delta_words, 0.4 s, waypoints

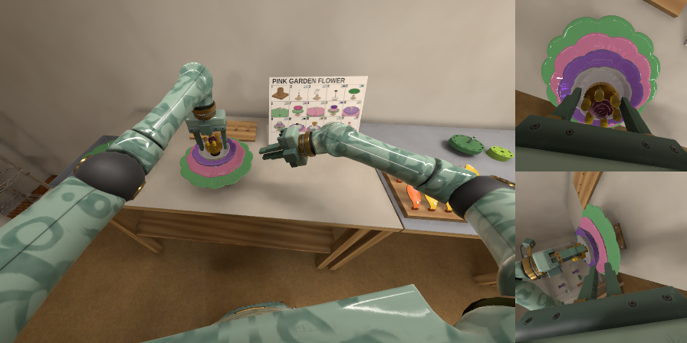R 23 373 398, -83 49 27, 47 87 -15, 14. L -152 388 455, 1 100 1, 100 -1 9, 69. Base. Camera 550, 0 76 65, 100 0 0

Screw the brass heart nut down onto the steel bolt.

R right 1 near 1 L away 1 tipnear 1 ccw 57 B500500500
